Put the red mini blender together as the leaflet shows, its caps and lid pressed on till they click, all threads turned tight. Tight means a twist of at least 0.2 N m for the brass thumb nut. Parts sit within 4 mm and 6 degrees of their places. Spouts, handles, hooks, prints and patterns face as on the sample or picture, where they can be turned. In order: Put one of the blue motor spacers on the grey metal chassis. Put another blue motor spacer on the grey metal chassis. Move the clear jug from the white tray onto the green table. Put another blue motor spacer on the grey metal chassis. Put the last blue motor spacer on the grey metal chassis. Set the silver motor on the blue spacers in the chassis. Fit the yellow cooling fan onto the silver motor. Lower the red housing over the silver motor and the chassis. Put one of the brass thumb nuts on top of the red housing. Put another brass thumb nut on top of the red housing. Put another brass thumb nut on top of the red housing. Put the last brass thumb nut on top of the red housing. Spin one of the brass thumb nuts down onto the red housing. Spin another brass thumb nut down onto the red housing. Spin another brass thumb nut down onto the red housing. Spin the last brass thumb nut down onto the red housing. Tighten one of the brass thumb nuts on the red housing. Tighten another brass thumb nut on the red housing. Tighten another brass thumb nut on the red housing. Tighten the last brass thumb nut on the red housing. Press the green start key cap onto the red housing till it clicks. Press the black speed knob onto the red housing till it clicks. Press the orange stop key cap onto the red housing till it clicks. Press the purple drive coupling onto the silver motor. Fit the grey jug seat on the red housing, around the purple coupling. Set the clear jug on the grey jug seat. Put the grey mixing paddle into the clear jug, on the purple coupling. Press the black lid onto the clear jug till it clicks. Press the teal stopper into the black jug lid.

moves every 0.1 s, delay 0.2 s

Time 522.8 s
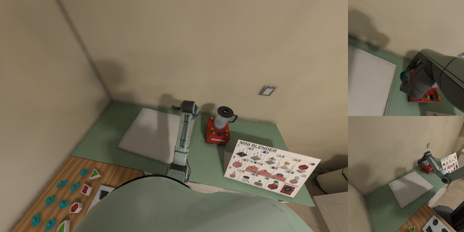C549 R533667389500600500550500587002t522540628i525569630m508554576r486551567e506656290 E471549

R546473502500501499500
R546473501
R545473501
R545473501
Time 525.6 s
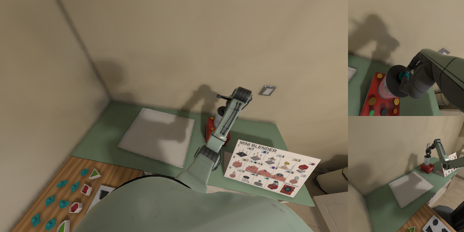C549 R592647390499600503551497586002t524540629i524569630m508554576r486552567e538637301 E471549

hold
R500501501
R499500501
hold
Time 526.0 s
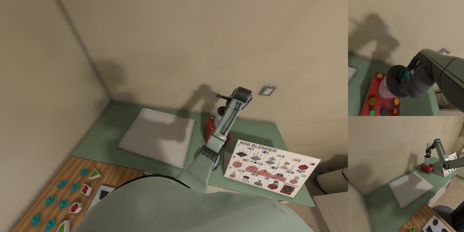C549 R592647390499600503551498586002t524540629i524569630m508554576r486552567e538637301 E471549

R499501500
R499501499
hold
R500501498
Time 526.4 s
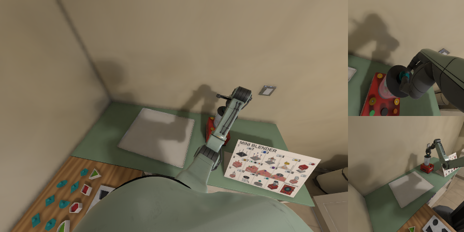C549 R592647390499600503551498586002t524540628i524569630m508554576r486552567e538637302 E471549

R501501499
hold
R501500500
R501500500
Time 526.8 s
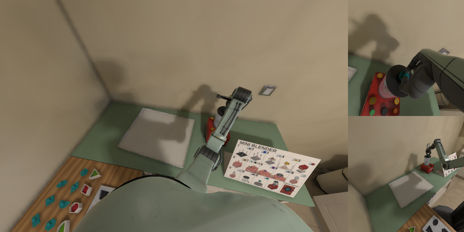C549 R592647390499600503551498586002t524540628i524569630m508554576r486552567e538637301 E471549

hold
R501500501
R500499501
R499499501
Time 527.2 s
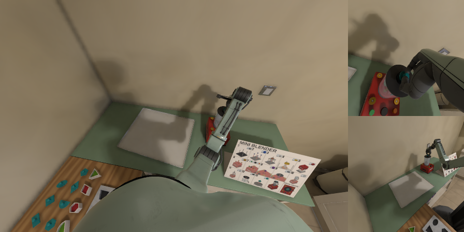C549 R592647390499600503551498586002t524540629i524569630m508554576r486552567e539637301 E471549

hold
R499500501
R499501500
R499502499
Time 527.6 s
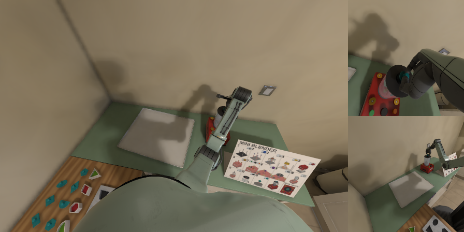C549 R592647390499600503551498586002t524540629i524569630m508554576r486552567e539637302 E471549

R500503499
R500503500t500513494i503487492
hold
hold
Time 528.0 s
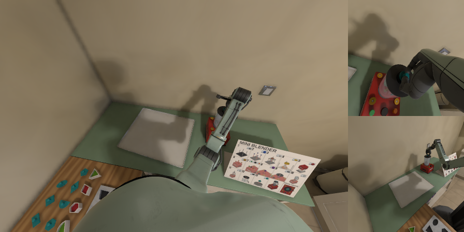C549 R592648390499600503551498586002t524540629i525569630m508554576r486552567e538637301 E471549

hold
R500503500t501507497i500493496
R500507500t501500500i499500500
R500509499t501499500
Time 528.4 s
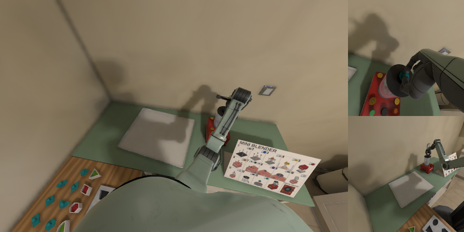C549 R592648390499600503551498586002t523541628i527569630m508554576r486552567e538637301 E471549

R500512499i500501500
R501515500t500499501i500501501
R501518500
Rt500498502i500501502
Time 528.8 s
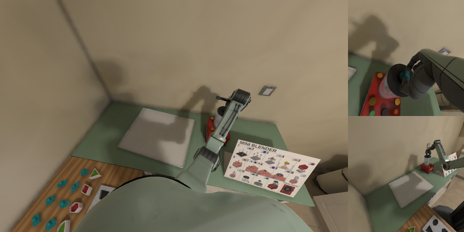C549 R593650391500600504551496586003t523540627i526570629m508554576r486552567e538638301 E471549

hold
R501513500t500498503i500502503
R500508500
R500504500t500498504
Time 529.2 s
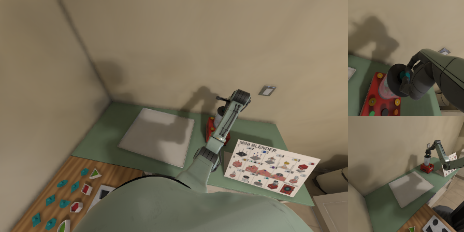C549 R593650391500600505551496586003t523539626i526570629m508554576r486552567e538638301 E471549

R500500500
Rt500498503i500502502
R500501500
hold
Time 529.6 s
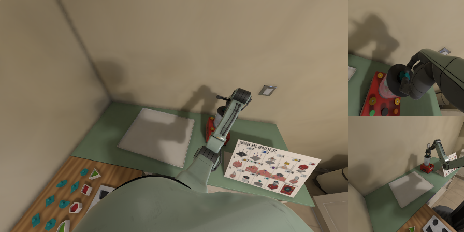C549 R592649390499600503551498586005t523539629i526571631m508554576r486552567e538638301 E471549

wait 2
Rt500498500
hold
Rt500495500i500504500
Rt500491500i499510499m500499506r500498505
Rt500486500i499515499m500498509r500499506
Rt500484500i496517499m500499510r500499506
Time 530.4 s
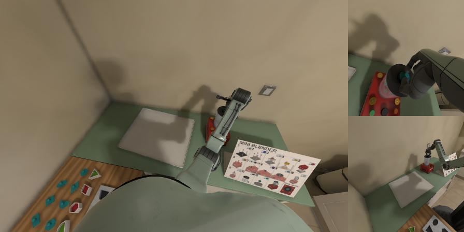C549 R592649390499600503551498586009t523536629i526574631m508554576r486552567e538638301 E471549

Rt499487500i496507500m500500507r500499506
R501499499t499500500i497500500m500501505r500499505
R501493492t499506500i499496500r500498505
R502484483t500507500
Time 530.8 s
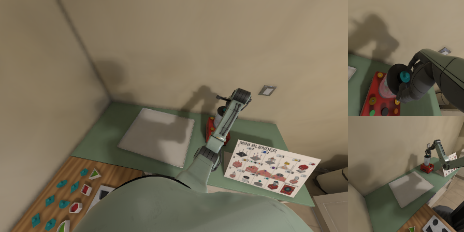C549 R592649390499600503551498586033t523519629i522590630m508552587r486550576e538638301 E471549

R504474473
R506467465
R506464462
R506465462
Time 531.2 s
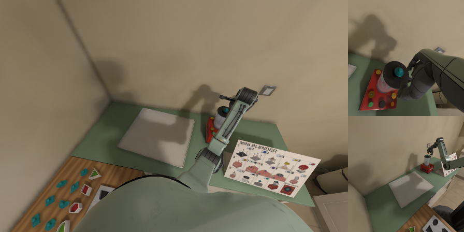C549 R594641381500600503551497586025t522526629i522586630m508553589r486548580e540638299 E471549

R505477470
R503493480
R501501490
R500501497
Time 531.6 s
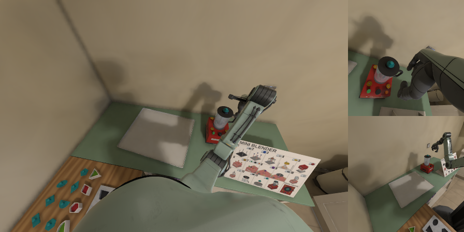C549 R596629367500600504552497586025t522526629i522586630m508553589r486548580e545637296 E471549

hold
hold
R499503509499500500500i500499500
R496507520t500503500i501496500
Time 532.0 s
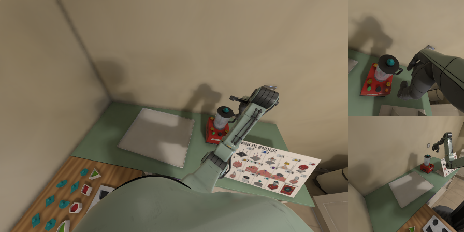C549 R596630365499600503551498586025t522526629i522586630m508553589r486548580e546638294 E471549

R494510532499499500500t500504500i501495500
R493513540499499499500t500504499i500495500
R492515542499499499500t500503499i500495500
R493515538499500499500t500502500
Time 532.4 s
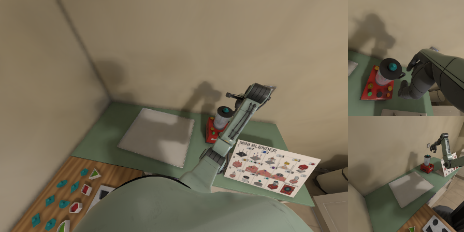C549 R595633376499600501551499586019t522529629i523582630m508553589r486548580e544636298 E471549

R495516525t500502500
R497515512t500503500
R499510504501499500500t500499500i500499500
R500503501t500504498i501494498m500500498r500501498
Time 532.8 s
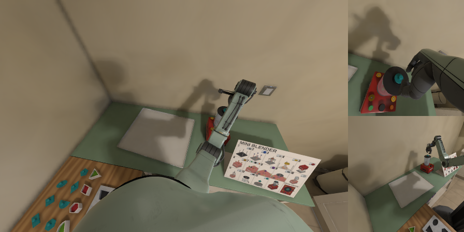C549 R592640389500600499550501586014t522532629i523578630m508553589r486548580e541632304 E471549

Rt500502500i500499500m500500501r500501500
Rt500504499i500497499m500499500r500500499
R499501500t500500501i500503501m500500501r500500501
R499505500500501500500
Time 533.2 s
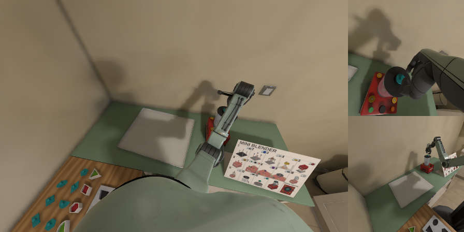C549 R592642390500600500550500587010t522535628i524575630m508553589r486549579e540633304 E471549

R499509500r500500501
R499510500
R500510500
R500509500
